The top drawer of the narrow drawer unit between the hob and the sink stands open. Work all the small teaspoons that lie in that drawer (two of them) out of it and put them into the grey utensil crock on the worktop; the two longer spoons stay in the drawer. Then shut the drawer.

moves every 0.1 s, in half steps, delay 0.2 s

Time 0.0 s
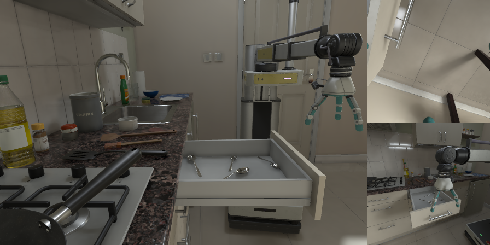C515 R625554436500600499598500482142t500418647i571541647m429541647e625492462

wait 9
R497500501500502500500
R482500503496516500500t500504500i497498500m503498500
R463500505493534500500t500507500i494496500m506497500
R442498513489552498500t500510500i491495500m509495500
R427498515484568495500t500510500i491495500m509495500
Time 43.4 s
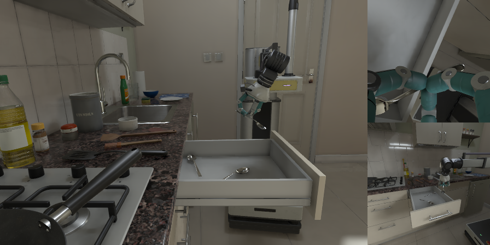C515 R555556483454586522513482597001t500489633i504502631m491505633e590503494

R377462495497498534500
R380458499497498534500
R383454501497496534500
R383450501499494535500
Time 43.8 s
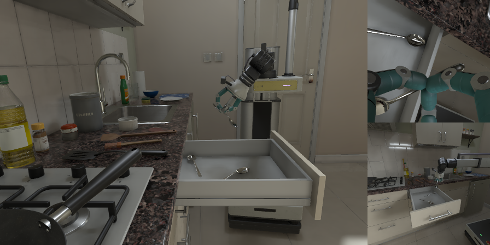C515 R528548482434572520516488598001t500489633i504502631m491505633e577503494

R384446504500494533500
R385444505503494533500
R386442508505492534500
R388440509506492532500
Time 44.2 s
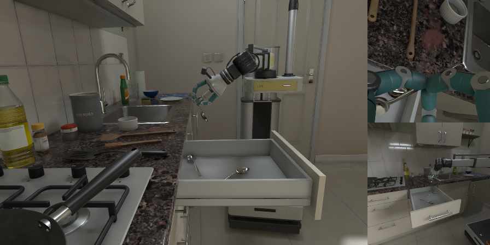C515 R502536483417554517515491599001t500489633i504502631m491505633e563503495

R388438509506490532500
R386438511508490531500
R389438515511490531500
R389438515512488529500
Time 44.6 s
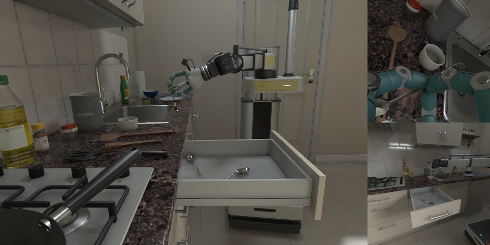C515 R476523485406532513510489599001t500489633i504502631m491505633e547503499

R388438516515486529500
R386440520518486528500
R386444522519486526500
R385448524523484524500
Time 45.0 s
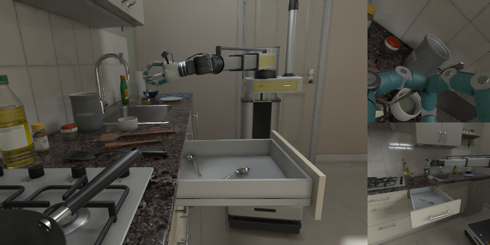C515 R451509488401510506504480598001t500489633i504502631m491505633e527503505

R382454529524484522500
R379464534526484519500
R379472537528484515500
R382480541529486511500
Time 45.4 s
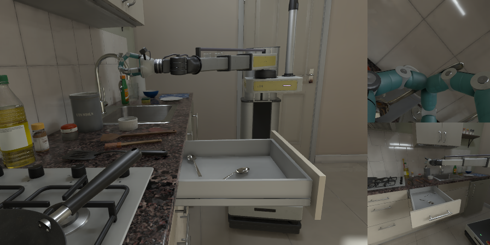C515 R425500494400494495497463593001t500489633i504502631m491505633e504503515

R384490545528488508500i497499499m506495495
R393496546526488504500
R404502543527490503500
R411508539528494501500
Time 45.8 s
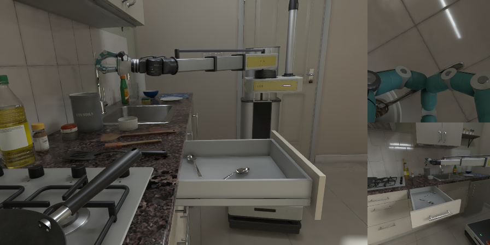C515 R400497502402490483492444582001t500489633i504502631m491505633e480503529

R417514533527496498500
R438534522519498486500
R460556515507498474500
R471564508506500468500
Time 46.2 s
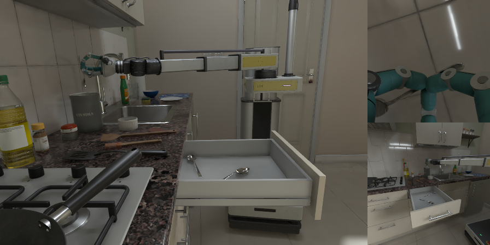C515 R382501510402497478487430570001t500489633i504502631m491505633e463503537

R473564509508500469500
R477562507508500469500
R482560505505500470500
R488552504506500473500
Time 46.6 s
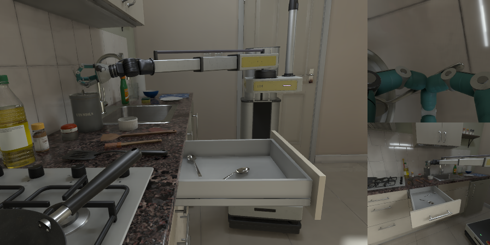C515 R376515511404519478471431567001t500489633i504502631m491505633e456503539

R493544503505500477500
R499532502504500483500
R499522502503500488500m507495494
R499512502t500503498
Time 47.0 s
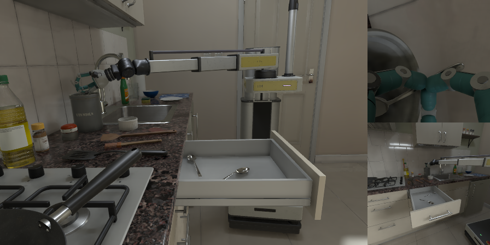C515 R374525512408535479461435565001t500489633i504502631m491505633e452503538

R500504500
hold
hold
Rm505496496
Rt500501499i499500499m502498498
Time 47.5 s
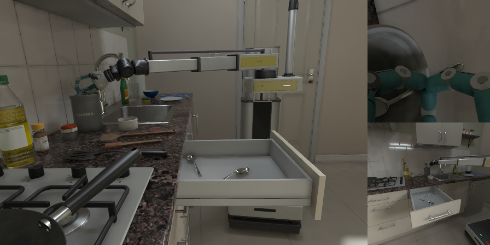C515 R374526512410537480459435564001t500489633i504502631m491505633e451503538

Rt500499500i501500500m499500500
hold
Rt500499500i501501500m499501500
Rt500499500i501501500m499501500
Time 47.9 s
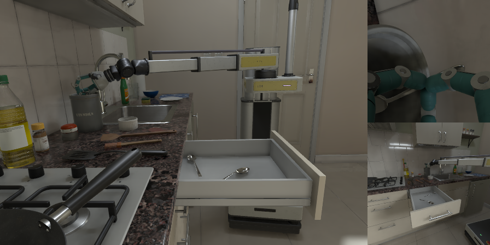C515 R374526512409537480459435564003t500488633i505502631m490505633e451503538

Rt500497500i503502500m498502500
Rt500494500i508505501m496503500
Rt500494499i508505501
Rt500498499i506504501
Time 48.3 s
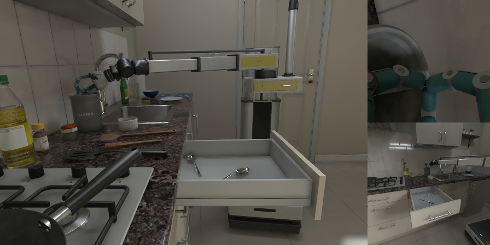C515 R374526512409537480459435564009t500485633i508504631m488506633e451503538

Rt500501499i503502501m499501499
hold
hold
R502488501498500506500
R505476503497500512500
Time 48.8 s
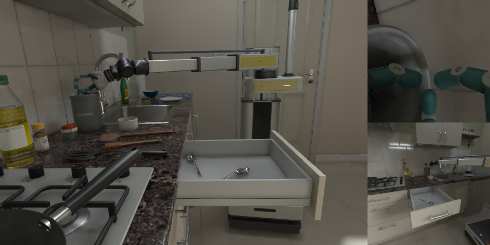C515 R374526512409537480459435564016t500483632i513508632m486508632e451503538

R514466497496500517500
R525462490495498518500
R539474480497496512500
R548490473
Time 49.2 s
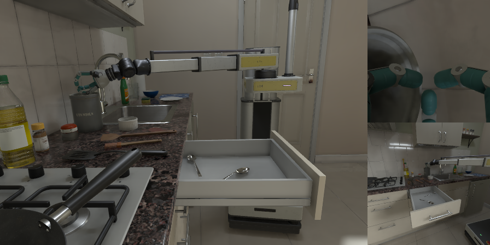C515 R376521512406528479465433566016t500484632i514508632m486508632e456503539

R552498467499496502500
R550500466498494499500
R550500463498494499500
R552502459500494500500
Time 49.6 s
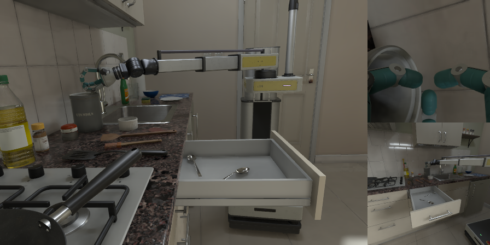C515 R387518506406525476465433566016t500484632i514508632m486508632e466503535

R556502457501494498500
R559504452499494497500
R565504446499494497500
R571506441499494497500
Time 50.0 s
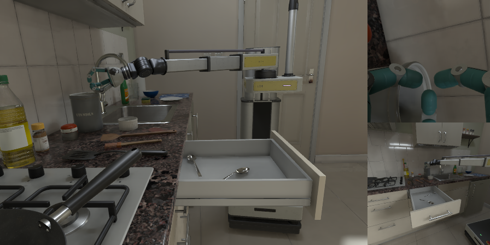C515 R399519497408525471462433564016t500484632i514508632m486508632e477503529

R581508436500494496500
R593510429500492496500
R600510424502492494500
R605512425502492494500
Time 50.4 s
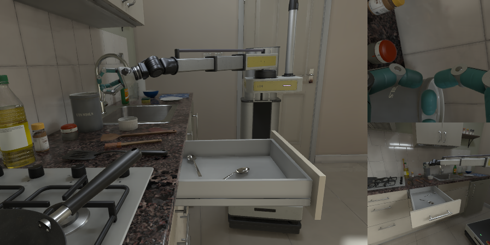C515 R415520483410528467457435562016t500484632i514508632m486508632e492503519

R607514426500492493500
R607516428501492491500
R610516432503492492500
R610518435504492490500
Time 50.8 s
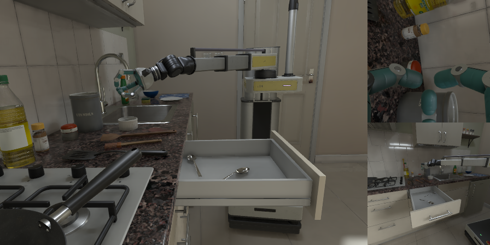C515 R439523467413532462450437559016t500484632i514508632m486508632e511503508

R612518439504494490500
R614520440504494490500
R616520444505494489500
R618522449505494489500
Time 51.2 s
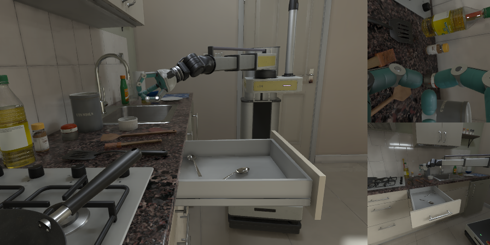C515 R464527453418539459444438555016t500484632i514508632m486508632e531503498

R619524455505494489500
R619524457508496488500
R622524461508496488500
R622526464508496488500
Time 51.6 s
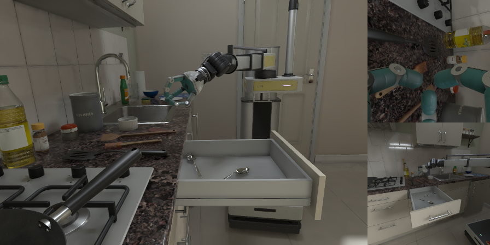C515 R490532442423547457436441550016t500484632i514508632m486508632e552503490

R623526471509496487500
R625526475510496488500
R626526481510496488500
R626526485510496488500
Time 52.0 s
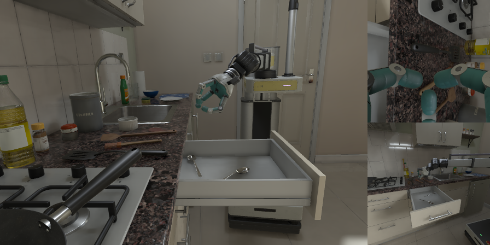C515 R517538435428556458430444545016t500484632i514508632m486508632e573503484

R625528490513496487500
R626528492513496487500
R627526498513496487500
R625526504515496488500
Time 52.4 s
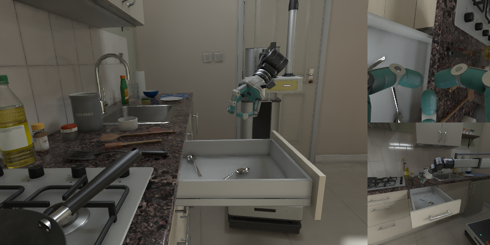C515 R545544432435566462424447538016t500484632i514508632m486508632e594503480

R626526511516496486500
R626526514516496486500
R625524520517496487500
R624522525517496487500
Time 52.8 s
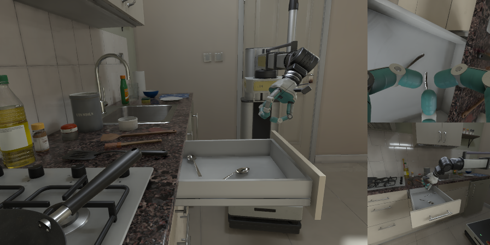C515 R574550434443575468418451530016t500484632i514508632m486508632e614503479

R624520529519496488500
R622520532519496488500
R612518533518498490500
R597516533517498492500
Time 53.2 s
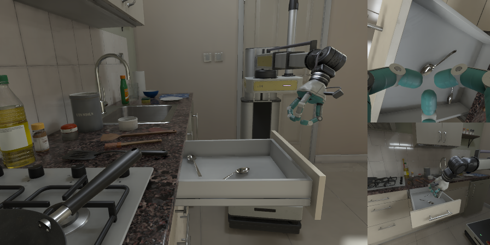C515 R601554440450583477414454521016t500484632i514508632m486508632e634503480

R574512528513498494500
R553508522509498496500
R526504512
R508502503
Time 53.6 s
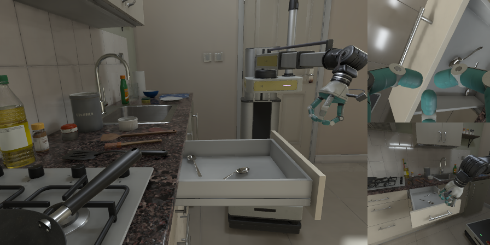C515 R621557447454588485411456514016t500484632i514508632m486508632e647503481

R498500499501500498500
R498500499
hold
hold
